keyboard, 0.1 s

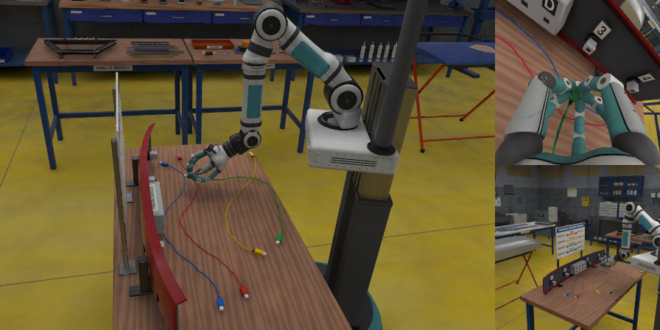R -149 823 1353, -82 54 -20, -7 26 96, 17, tips 0 -18 143, 14 -4 140, 8 11 140, -7 18 143, -17 -9 143. Base. Camera 910, 3 50 87, 100 -7 0

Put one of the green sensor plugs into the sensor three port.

> a7 f2 s3 x15
